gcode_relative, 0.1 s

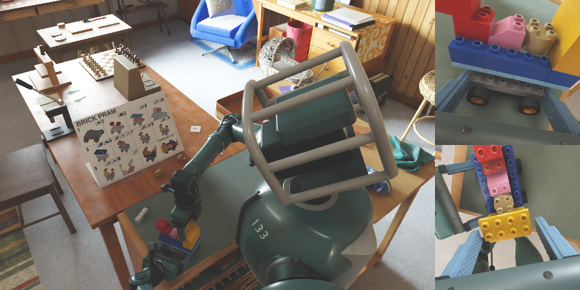R 318 -208 159, 0 0 -100, -35 -94 0, 74. L 368 -193 39, -31 -84 -44, -94 34 1, 95. Base. Camera 169 450 1055, 6 -77 -64, -100 -7 -1

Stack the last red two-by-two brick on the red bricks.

T1 G91 G1 X-0.2 Y-0.6 Z11.0
T2 G91 G1 X0.0 Y0.0 Z0.0 A0.0 B0.0 C0.0 S83.0
